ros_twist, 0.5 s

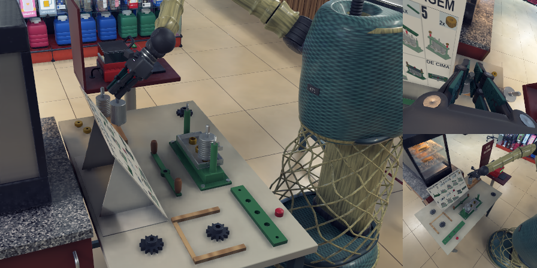R 865 -272 210, 72 -13 -69, -18 -98 0, 13. Base. Camera 1485 1158 969, -48 -71 -51, -84 54 4

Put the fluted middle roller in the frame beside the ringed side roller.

twist: {linear: {x: -0.112, y: 0.159, z: 0.059}, angular: {x: 0.00, y: 0.00, z: 0.00}}
gripper: {position: 0.000}
cmd_vel: {linear: {x: 0.000, y: 0.000}, angular: {z: 0.000}}
